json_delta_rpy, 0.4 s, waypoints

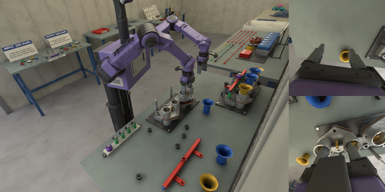R 427 71 139, 0 0 -100, -27 -96 0, 63. L 468 380 141, 0 0 -100, -27 -96 0, 78. Base. Camera 634 -841 781, -41 70 -59, 89 44 -10

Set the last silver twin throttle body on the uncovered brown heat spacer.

{"right": {"position": {"x": -0.3, "y": -0.3, "z": -9.9}, "rotation": {"roll": 0.1, "pitch": -0.1, "yaw": 0.6}, "grip": 0.24}, "left": {"position": {"x": -0.4, "y": 0.3, "z": -0.1}, "rotation": {"roll": 0.0, "pitch": -0.3, "yaw": 0.6}}, "base": {"forward": 0.0, "left": 0.0, "turn_left": 0.1}}
